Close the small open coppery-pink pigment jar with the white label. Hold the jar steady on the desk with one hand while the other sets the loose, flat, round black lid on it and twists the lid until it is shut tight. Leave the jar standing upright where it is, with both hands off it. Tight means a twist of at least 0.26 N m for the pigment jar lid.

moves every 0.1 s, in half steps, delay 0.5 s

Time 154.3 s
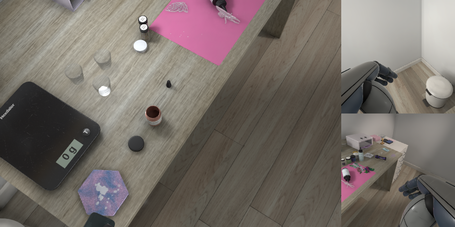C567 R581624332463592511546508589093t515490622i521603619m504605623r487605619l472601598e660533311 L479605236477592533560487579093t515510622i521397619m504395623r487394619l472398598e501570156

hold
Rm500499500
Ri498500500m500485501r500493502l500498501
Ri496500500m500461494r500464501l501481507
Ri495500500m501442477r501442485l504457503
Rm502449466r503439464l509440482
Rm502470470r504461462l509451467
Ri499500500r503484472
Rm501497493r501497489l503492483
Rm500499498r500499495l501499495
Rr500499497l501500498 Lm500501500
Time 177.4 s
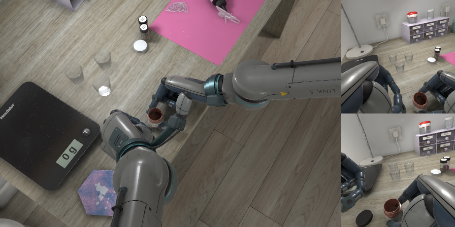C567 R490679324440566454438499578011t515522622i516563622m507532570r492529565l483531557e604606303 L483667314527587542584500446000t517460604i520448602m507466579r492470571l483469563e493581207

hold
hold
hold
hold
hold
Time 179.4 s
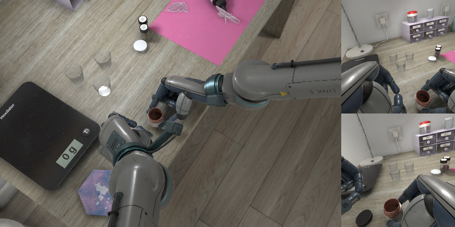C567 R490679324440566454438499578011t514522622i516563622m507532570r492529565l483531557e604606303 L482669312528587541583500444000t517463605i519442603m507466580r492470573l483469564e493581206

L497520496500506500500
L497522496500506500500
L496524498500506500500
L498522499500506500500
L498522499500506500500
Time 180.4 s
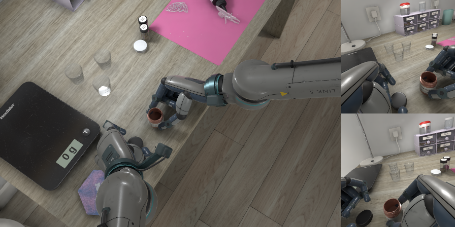C567 R490679324440566454438499578011t514522622i516563622m507532570r492529565l483531557e604606303 L480680310533587538576500435025t516483607i516421605m507464587r492469579l482468570e494586208

hold
hold
hold
Lt499500500
hold
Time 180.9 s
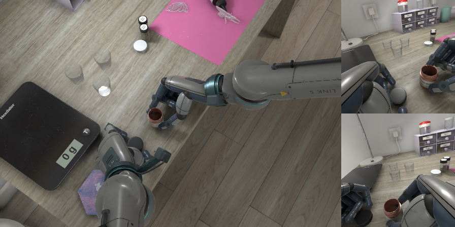C567 R490679324440566454438498578011t514522622i516563622m507532570r492529565l483531557e604606303 L480684309533587537575500434025t516483606i516421605m507464587r492469579l482468570e495589209

hold
hold
hold
hold
hold
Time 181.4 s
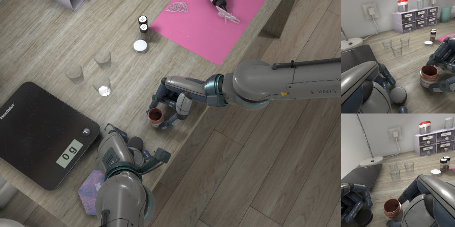C567 R490679324440565454438498578011t514522622i516563622m507532570r492529565l483531557e604606303 L480684309534587537575499434025t517482606i516421605m507464587r492469579l482468570e495589209

Lt498500500
hold
hold
hold
hold
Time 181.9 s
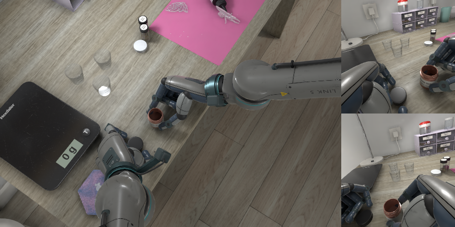C567 R490679324440566454438498578011t514522622i516563622m507532570r492529565l483531557e604606303 L480684309534587537575499434025t517482606i516421605m507464587r492469579l482468570e495589209

Lt500496498i500505500
hold
Lt500496498i500505500
Lt501495499i501505500
Lt501495499i501505500
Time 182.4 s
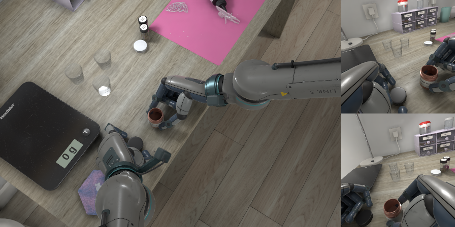C567 R490679324440566454438498578011t514522622i516563622m507532570r492529565l483531557e604606303 L480684309534587537575499434025t516482606i516421605m507464587r492469579l482468570e495589209

Li501505500
Lt500499500i500502500
Li500502499m500500499r500500498l500500499
Lt500497499i501505498m500501496r500501496l501500497
Lt500496499i501506498m500502496l501501496
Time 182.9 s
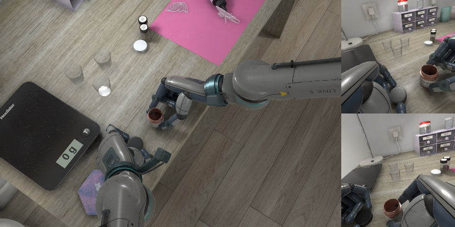C567 R490679324440566454438499578011t514522622i516563622m507532570r492529565l483531557e604606303 L480684309533587537575500434016t517477604i517428605m507464587r492469579l482468570e495589209

Lt500495498m500502496r500501496l502501496
Lt500497499i500503499m500502496r500501496l501501496
Li500502500m500502496r500501496l501501496
Lm500501496r500501496l500500498
Lt500498499r500501496
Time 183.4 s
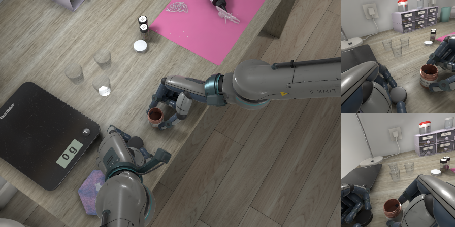C567 R490679324440566454438499578011t514522622i516563622m507532570r492529565l483531557e604606303 L480684309533587537575500434013t517475604i518430605m507465584r492469577l483468568e495590209

Lm500499498r500500497
hold
hold
hold
hold
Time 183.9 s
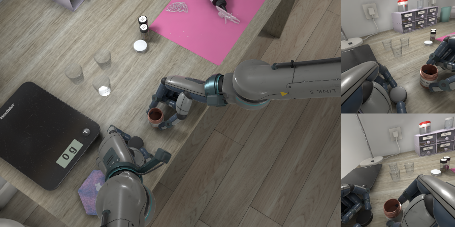C567 R490679324440566454438498578011t514522622i516563622m507532570r492529565l483531557e604606303 L480684309533587537575500434011t517475604i518430605m507467579r492471572l483470563e495589209

hold
hold
hold
hold
hold
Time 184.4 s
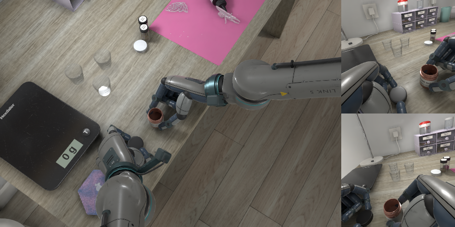C567 R490679324440566454438499578011t514522622i516563622m507532570r492529565l483531557e604606303 L480684309533587537575500434012t517475604i518430605m507466577r492471570l483469562e495590209

hold
hold
L500494500
L500486500
L499474502500496500500
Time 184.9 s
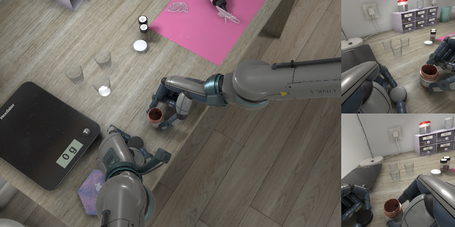C567 R490679324440566454438498578011t514522622i516563622m507532570r492529565l483531557e604606303 L480684309533587537575500434012t517475604i518430605m507466577r492471570l483469562e495590209

L501462503500492500500
L504454502500488500500
L506448505500488500500
L508450511500488500500e495480487
L511458514500488500500e497488496
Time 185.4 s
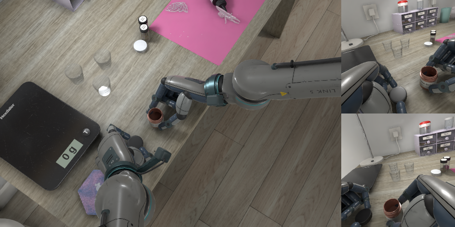C567 R490679324440566454438499578011t514522622i516563622m507532570r492529565l483531557e604606303 L480682309533587537575500434012t517475604i518430606m507466577r492471570l483469562e494588209

L512476517500490500500m500500501
L512490521500494500500
L509500513
L505502504500498500500
L500502500
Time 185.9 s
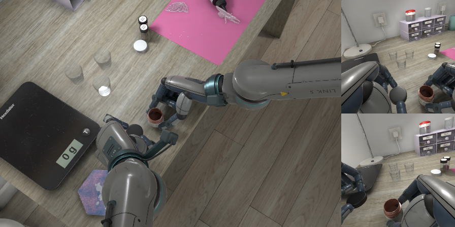C567 R490679324440565454438499578011t514522622i516563622m507532570r492529565l483531557e604606303 L481670311529587541582500443012t517475604i518430606m507466577r492471570l483469562e493582205

hold
hold
hold
hold
hold
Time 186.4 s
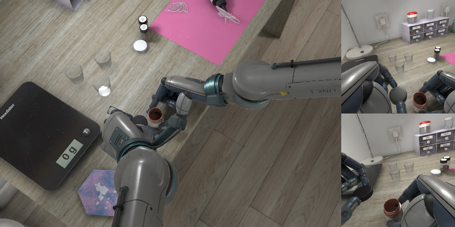C567 R490679324440566454438499578011t514522622i516563622m507532570r492529565l483531557e605606303 L484667314527587542584500446012t517475604i518430606m507466578r492471570l483469562e493581207

hold
hold
hold
hold
hold
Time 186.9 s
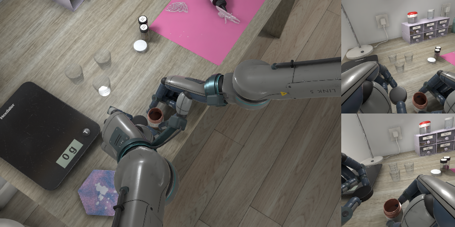C567 R490679324440566454438499578011t514522622i516563622m507532570r492529565l483531557e605606303 L483668314527587542584500446012t517475604i518430606m507466578r492471570l483469562e493581207

hold
hold
hold
hold
hold
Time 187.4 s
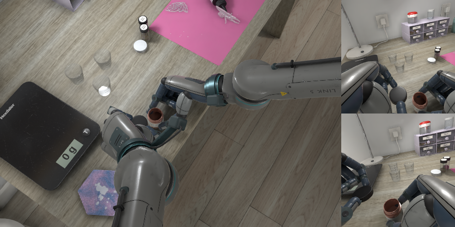C567 R490679324440566454438499578011t514522622i516563622m507532570r492529565l483531557e604606303 L483668314527587542584500446012t517475604i518430606m507466578r492471570l483469562e493581207

hold
hold
hold
hold
hold
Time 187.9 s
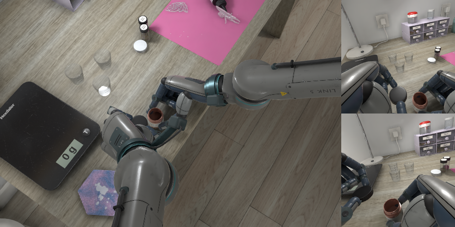C567 R490679324440566454438499578011t514522622i516563622m507532570r492529565l483531557e604606303 L483668314527587542584500446012t517475604i518430606m507466578r492471570l483469562e493581207

hold
hold
hold
hold
hold
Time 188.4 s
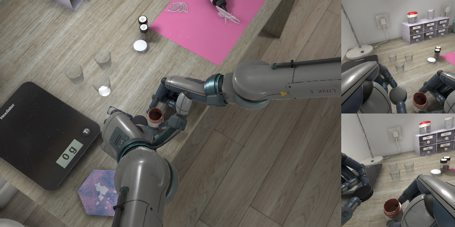C567 R490679324440566454438499578011t514522622i516563622m507532570r492529565l483531557e604606303 L483668314527587542584500446012t517475604i518430606m507466578r492471570l483469562e493581207

hold
hold
hold
hold
hold
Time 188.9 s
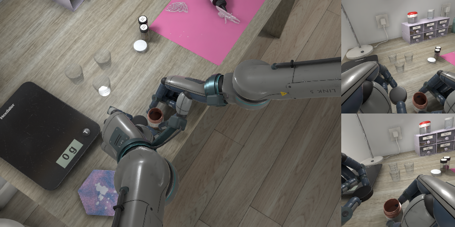C567 R490679324440566454438499578011t514522622i516563622m507532570r492529565l483531557e604606303 L483668314527587542584500446012t517475604i518430606m507466578r492471570l483469562e493581207

hold
hold
hold
hold
hold
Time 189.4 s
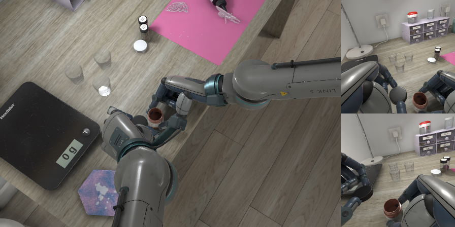C567 R490679324440566454438499578011t514522622i516563622m507532570r492529565l483531557e604606303 L483668314527587542584500446012t517475604i518430606m507466578r492471570l483469562e493581207

hold
hold
hold
Li500504498
hold
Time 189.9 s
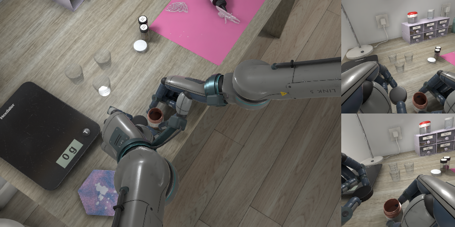C567 R490679324440566454438499578011t514522622i516563622m507532570r492529565l483531557e604606303 L483668314527587542584500446012t517475604i518430606m507466578r492471570l483469562e493581207

hold
hold
hold
hold
hold
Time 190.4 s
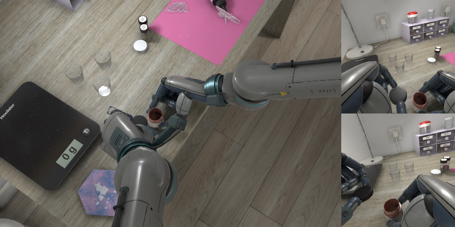C567 R490679324440566454438499578011t514522622i516563622m507532570r492529565l483531557e604606303 L483668314527587542584500446012t517475604i517430605m507466578r492471570l483469562e493581207

hold
hold
hold
hold
hold
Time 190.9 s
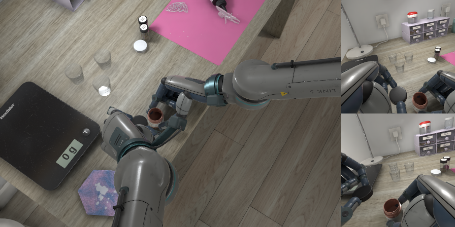C567 R490679324440566454438499578011t514522622i516563622m507532570r492529565l483531557e604606303 L483668314527587542584500446012t517475604i517430605m507466578r492471570l483469562e493581207

hold
hold
hold
hold
hold
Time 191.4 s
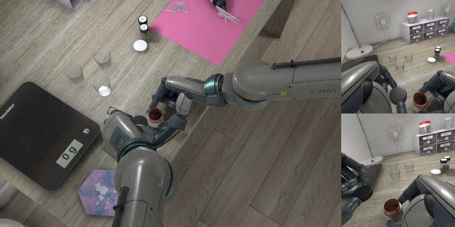C567 R490679324440566454438499578011t514522622i516563622m507532570r492529565l483531557e604606303 L483668314527587542584500446012t517475604i517430605m507466578r492471570l483469562e493581207

hold
hold
hold
hold
hold
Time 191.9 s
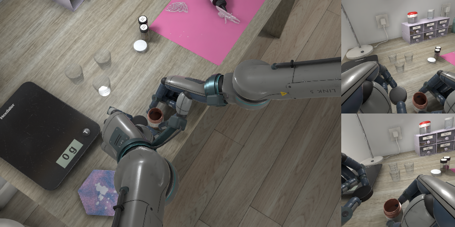C567 R490679324440566454438499578011t514522622i516563622m507532570r492529565l483531557e604606303 L483668314527587542584500446012t517475604i517430605m507466578r492471570l483469562e493581207

hold
hold
hold
hold
hold
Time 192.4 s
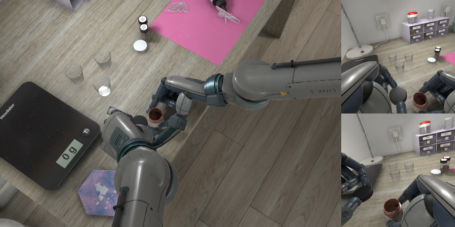C567 R490679324440566454438499578011t514522622i516563622m507532570r492529565l483531557e604606303 L483668314527587542584500446012t517475604i517430605m507466578r492471570l483469562e493581207

hold
hold
hold
L513504515
L528508531
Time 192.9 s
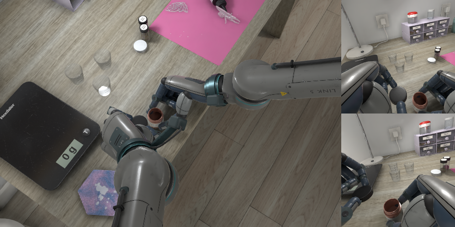C567 R490679324440566454438499578011t514522622i516563622m507532570r492529565l483531557e604606303 L483668314527587542584500446012t517475604i517430605m507466578r492471570l483469562e493581207

L533514538
L528516533
L519518520
L512518512
L504516506
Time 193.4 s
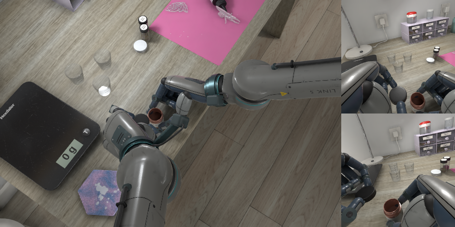C567 R490679324440566454438498578011t514522622i516563622m507532570r492529565l483531557e605606303 L485668316527587542584500446012t517475604i517430605m507466578r492471570l483469562e493581208

L501514503
L500510500
L500508500
L500508500
L500508500
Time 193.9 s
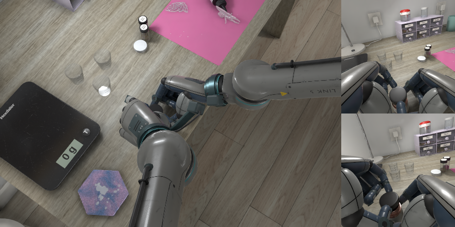C567 R490679324440566454438499578011t514522622i516563622m507532570r492529565l483531557e604606303 L491673323527587542584500446012t517475604i517430605m507466578r492471570l483469562e496585216

hold
hold
hold
hold
hold
